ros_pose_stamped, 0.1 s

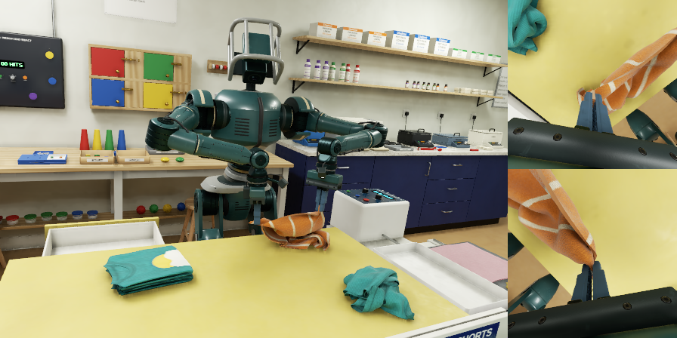R 373 -82 923, 3 7 -100, 92 -39 0, 4. L 414 130 969, 6 -6 -100, -83 -56 -1, 3. Base. Camera 1398 -563 1368, -89 39 -23, 39 92 8
right_pose: {position: {x: 0.3725, y: -0.0816, z: 0.9235}, orientation: {x: -0.833, y: -0.552, z: -0.031, w: 0.022}}
right_gripper: {position: 0.0044}
left_pose: {position: {x: 0.4142, y: 0.1296, z: 0.9695}, orientation: {x: 0.881, y: -0.471, z: 0.040, w: 0.015}}
left_gripper: {position: 0.0028}
base: {forward: 0.0000, left: 0.0000, turn_left: 0.000}

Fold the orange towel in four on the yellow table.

right_pose: {position: {x: 0.3757, y: -0.0902, z: 0.9635}, orientation: {x: -0.845, y: -0.533, z: -0.042, w: 0.028}}
right_gripper: {position: 0.0014}
left_pose: {position: {x: 0.4102, y: 0.1338, z: 0.9984}, orientation: {x: 0.881, y: -0.470, z: 0.053, w: 0.020}}
left_gripper: {position: 0.0003}
